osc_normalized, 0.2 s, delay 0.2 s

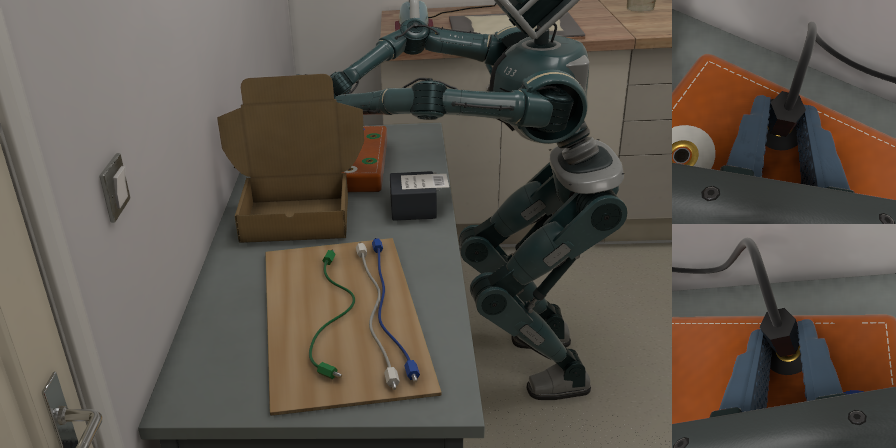R 747 -56 880, 82 11 -56, 14 -99 0, 22. L 765 114 874, 80 12 -59, 15 -99 1, 22. Base. Camera 520 2042 1730, 4 -87 -49, -100 -1 -7

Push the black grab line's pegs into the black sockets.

[0.003, -0.009, -0.105, -0.003, 0.039, -0.001, 0.99, -0.002, -0.004, 0.005, 0.000, 0.000, 0.000, 1.00, 0.000, 0.000, 0.000]
